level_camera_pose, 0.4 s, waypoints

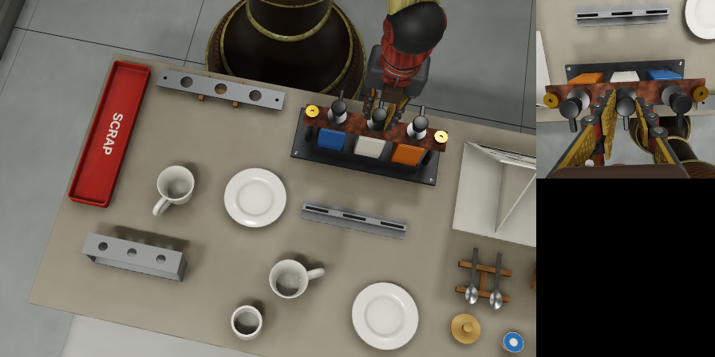R 207 1035 507, 0 100 0, -98 0 22, 26. Camera 1221, 0 94 34, 100 0 0
R552759377500600500402500522026

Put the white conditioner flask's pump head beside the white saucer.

R551752377500600500402500522021
